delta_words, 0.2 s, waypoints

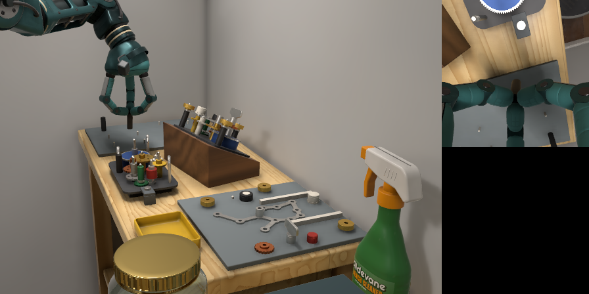R -199 284 1047, -1 100 0, -91 -1 41, 7, tips 0 -12 136, 10 6 136, -10 6 136. Base. Camera 379, 0 32 95, 100 -1 0

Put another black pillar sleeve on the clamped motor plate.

R right 31 up 13 near 43 tipaway 0 close 7t500505497i492496494m507496495 B500500500
